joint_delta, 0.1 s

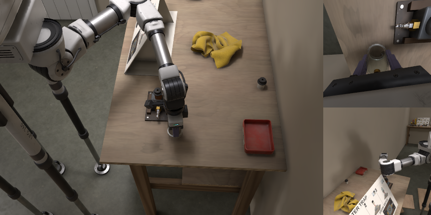R joints -55 91 105 128 98 77 -81, 605 -54 853, -1 0 -100, -12 99 0, 51. Torso joints 682. Base. Camera 640 -677 1880, -7 57 -82, 100 3 -7

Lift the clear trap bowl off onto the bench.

R503494520495517488553490 B500500500
